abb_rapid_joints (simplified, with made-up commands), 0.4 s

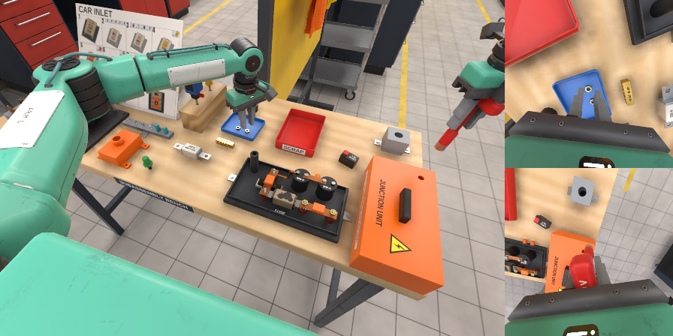R joints 113 42 -108 89 -74 88 -157, 642 -256 215, 0 -1 -100, 37 -93 0, 21. L joints 84 36 -90 79 86 -86 97, 690 233 46, 0 -1 -100, -80 60 0, 19. Torso joints 659. Base. Camera 130 25 545, 60 21 -77, 32 -95 0
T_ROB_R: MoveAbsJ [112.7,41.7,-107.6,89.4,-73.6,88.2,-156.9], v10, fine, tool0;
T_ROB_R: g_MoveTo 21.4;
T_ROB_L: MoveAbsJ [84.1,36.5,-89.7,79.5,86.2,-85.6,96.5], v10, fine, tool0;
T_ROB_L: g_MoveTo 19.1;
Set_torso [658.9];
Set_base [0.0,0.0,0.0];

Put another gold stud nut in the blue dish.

T_ROB_R: MoveAbsJ [112.8,41.7,-107.5,89.2,-73.5,88.5,-157.0], v10, fine, tool0;
T_ROB_R: g_MoveTo 0.0;
T_ROB_L: MoveAbsJ [89.0,36.5,-89.6,92.3,89.0,-89.7,70.3], v300, fine, tool0;
Set_torso [656.6];
Set_base [0.0,0.1,0.0];
